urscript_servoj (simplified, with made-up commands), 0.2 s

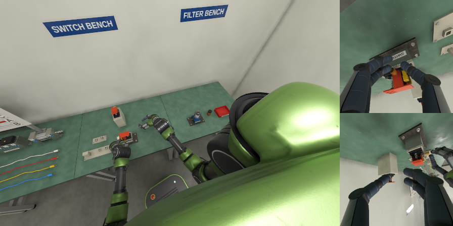R joints -10 -8 106 -12 -35 -101, 580 -76 980, 54 61 -58, -74 67 1, 30, tips 0 -24 145, 12 23 147, -12 23 147. L joints -21 -7 98 -47 -55 -89, 537 122 884, 43 -15 -89, 66 73 20, 17, tips 0 18 145, 12 -16 147, -12 -17 147. Torso joints 737. Base. Camera 95 -37 1732, 50 -29 -82, -51 -86 0
right: servoj([-0.1722, -0.1404, 1.8444, -0.2092, -0.6091, -1.7609])
right: rq_move(195)
right: set_thumb([0.000, -0.024, 0.145])
right: set_index([0.012, 0.023, 0.147])
right: set_middle([-0.012, 0.023, 0.147])
left: servoj([-0.3582, -0.1237, 1.7074, -0.8146, -0.9559, -1.5606])
left: rq_move(220)
left: set_thumb([0.000, 0.018, 0.145])
left: set_index([0.012, -0.016, 0.147])
left: set_middle([-0.012, -0.017, 0.147])
set_torso([0.737])
set_base([0.000, 0.000, 0.0000])

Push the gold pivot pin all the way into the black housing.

right: rq_move(194)
left: servoj([-0.3548, -0.1185, 1.7036, -0.8126, -0.9550, -1.5649])
left: rq_move(221)
left: set_index([0.012, -0.016, 0.146])
left: set_middle([-0.012, -0.017, 0.146])
set_base([0.000, 0.000, -0.0001])
